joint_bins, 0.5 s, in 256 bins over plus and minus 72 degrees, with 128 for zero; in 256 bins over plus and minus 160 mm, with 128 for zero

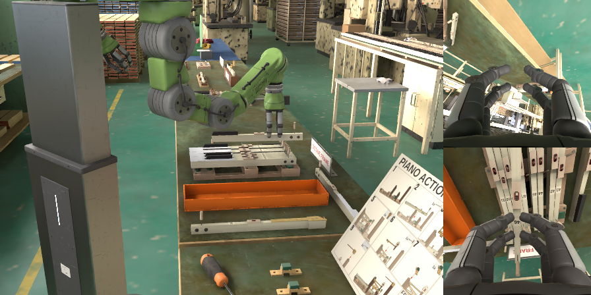R joints 6 2 54 63 104 164 63, 536 -251 145, 2 -3 -100, 81 59 0, 6, tips 19 -11 146, 18 11 146, -18 11 146, -18 -11 145. L joints 52 -3 80 55 149 160 -7, 467 462 311, 52 -24 -82, 3 96 -26, 21, tips 18 18 146, 18 -19 147, -18 -19 146, -18 19 146. Torso joints 722. Base. Camera -759 -1058 634, 73 59 -34, 63 -78 0

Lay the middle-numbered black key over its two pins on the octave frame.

120 131 119 133 133 123 128 0 128 128 128 128 128 128 128 128 128 128 128 128 128 128 128 128 128 128 128 43 128 128 128 128 128 128 128 128 128 128 128 128 128 128 128 128
